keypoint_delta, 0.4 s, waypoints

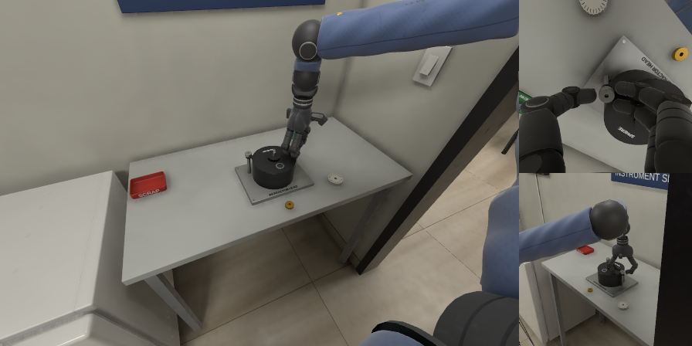R 136 467 626, 1 100 0, -54 1 -84, 26, tips 0 -25 158, 15 24 160, -15 23 160. Base. Head -13 43. Camera 570, 0 68 73, 100 0 0

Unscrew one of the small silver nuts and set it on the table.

R501501500515499470484499529t500499500i500500500m500501500 B500501500
